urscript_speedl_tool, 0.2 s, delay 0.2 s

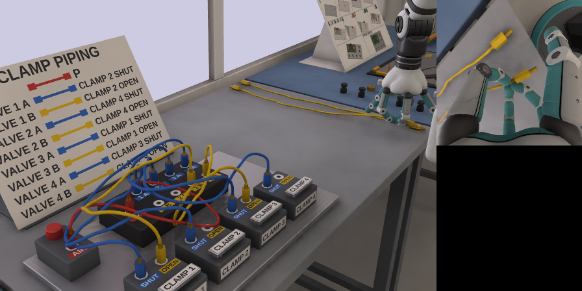R 456 524 1166, 0 100 0, -66 0 -75, 3, tips 0 -9 133, 90 -29 145, 6 8 133, -6 7 133, -95 -31 143. Base. Camera 558, 0 45 89, 100 1 0

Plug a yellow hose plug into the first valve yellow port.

speedl(in_tool([0.014, 0.142, -0.177, 0.02, -0.01, 0.74]), a=5)
rq_move(255)
set_thumb([0.000, 0.000, 0.000])
set_index([0.000, 0.000, 0.000])
set_middle([0.000, 0.000, 0.000])
set_ring([0.005, -0.001, -0.001])
set_little([0.000, 0.000, 0.000])
set_base([0.000, 0.000, 0.00])
